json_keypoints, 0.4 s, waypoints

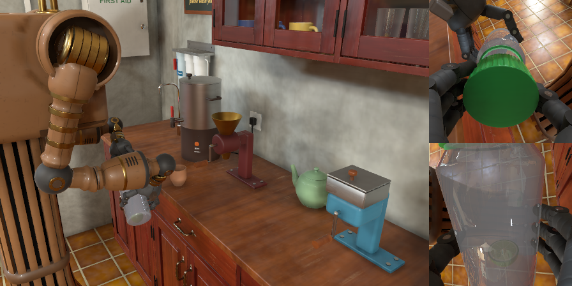R 233 -93 24, -27 52 -81, 95 1 -31, 80, tips 0 -52 145, 23 46 147, 0 46 147, -23 45 147. L 252 40 103, -12 -83 -55, -88 35 -34, 69, tips 0 44 145, 23 -36 147, 0 -43 147, -23 -36 147. Camera -176 -1209 704, 52 77 -36, 83 -56 1
{"right": {"points": [265.6, -156.3, 120.8, 185.3, -94.0, 39.7, 280.2, -92.6, 8.5], "thumb": [0.0, -52.0, 144.9], "index": [23.0, 45.9, 146.6], "middle": [0.0, 45.6, 146.6], "ring": [-23.0, 45.4, 146.7]}, "left": {"points": [266.6, 139.1, 168.2, 213.1, 55.1, 87.8, 290.9, 24.1, 117.6], "thumb": [0.0, 44.0, 144.9], "index": [23.0, -36.0, 146.6], "middle": [0.0, -42.6, 146.6], "ring": [-23.0, -36.4, 146.7]}}

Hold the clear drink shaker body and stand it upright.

{"right": {"points": [265.8, -155.9, 121.1, 192.7, -93.5, 37.7, 273.3, -92.3, 11.0], "thumb": [0.0, -19.5, 140.8], "index": [23.0, 29.3, 145.4], "middle": [0.0, 27.4, 145.1], "ring": [-23.0, 26.9, 145.4]}, "left": {"points": [268.7, 137.4, 163.8, 221.5, 50.8, 86.0, 286.5, 24.9, 110.9], "thumb": [0.0, 14.0, 138.9], "index": [23.0, -19.5, 143.6], "middle": [0.0, -25.4, 144.7], "ring": [-23.0, -19.3, 143.7]}}
